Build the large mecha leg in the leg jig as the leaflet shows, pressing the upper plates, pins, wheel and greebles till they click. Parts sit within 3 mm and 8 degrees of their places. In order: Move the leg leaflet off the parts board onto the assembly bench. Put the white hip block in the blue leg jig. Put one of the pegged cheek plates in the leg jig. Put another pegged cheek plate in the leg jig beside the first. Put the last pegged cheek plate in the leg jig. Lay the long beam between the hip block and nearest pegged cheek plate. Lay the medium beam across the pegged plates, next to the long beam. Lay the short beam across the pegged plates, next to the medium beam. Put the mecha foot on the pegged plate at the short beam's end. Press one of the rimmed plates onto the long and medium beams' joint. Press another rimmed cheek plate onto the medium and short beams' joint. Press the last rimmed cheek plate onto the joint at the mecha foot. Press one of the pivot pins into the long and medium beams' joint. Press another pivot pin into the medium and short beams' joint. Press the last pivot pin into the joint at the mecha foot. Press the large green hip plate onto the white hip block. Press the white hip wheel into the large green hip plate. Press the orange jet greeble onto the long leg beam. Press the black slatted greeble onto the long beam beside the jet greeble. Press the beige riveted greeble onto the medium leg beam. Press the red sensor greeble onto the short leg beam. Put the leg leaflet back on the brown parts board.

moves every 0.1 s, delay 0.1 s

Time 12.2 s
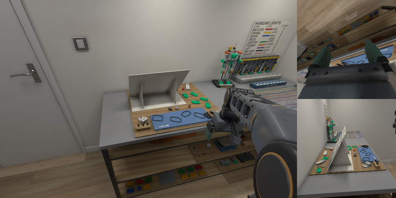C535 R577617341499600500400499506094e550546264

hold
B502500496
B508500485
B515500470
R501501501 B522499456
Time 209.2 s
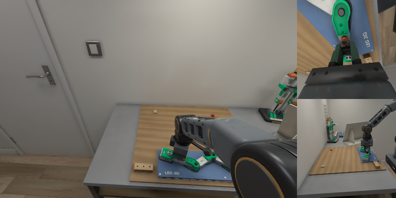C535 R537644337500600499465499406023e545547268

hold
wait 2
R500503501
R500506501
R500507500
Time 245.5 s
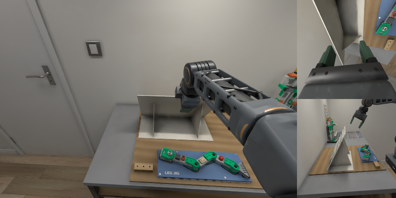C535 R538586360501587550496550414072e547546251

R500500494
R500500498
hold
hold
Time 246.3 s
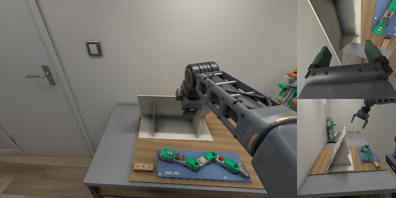C535 R538586356501587549496550413094e548546248

hold
hold
hold
hold
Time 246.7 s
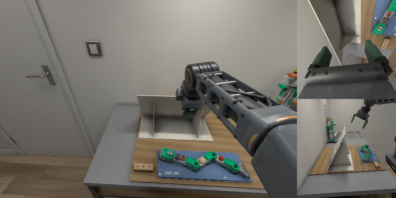C535 R538586356501587549496550413094e548546248

done
